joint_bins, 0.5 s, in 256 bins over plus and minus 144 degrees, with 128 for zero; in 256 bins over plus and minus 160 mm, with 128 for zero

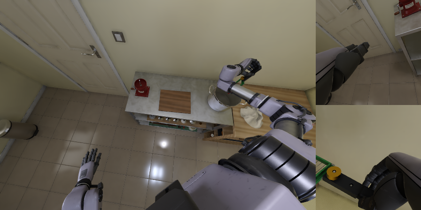R joints -22 65 94 -11 -96 32, 263 -761 463, -69 -68 -26, 70 -71 0, 19, tips 15 29 124, 22 64 126, 5 63 125, -12 62 122, -31 62 109. L joints -38 32 130 16 -51 14, 301 341 264, 0 0 -100, -99 15 0, 28, tips 55 -104 74, 30 -143 97, 5 -150 106, -20 -144 97, -44 -120 89. Torso joints 778. Base. Head -32 69. Camera 207 -29 1005, 31 -19 -93, -53 -85 0

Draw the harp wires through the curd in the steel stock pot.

127 129 128 129 128 129 12 127 128 129 128 128 128 128 128 128 128 128 128 128 127 128 128 128 128 128 128 128 74 128 128 128 128 128 128 128 128 128 128 128 128 128 128 128 128 128 128 128 128 128
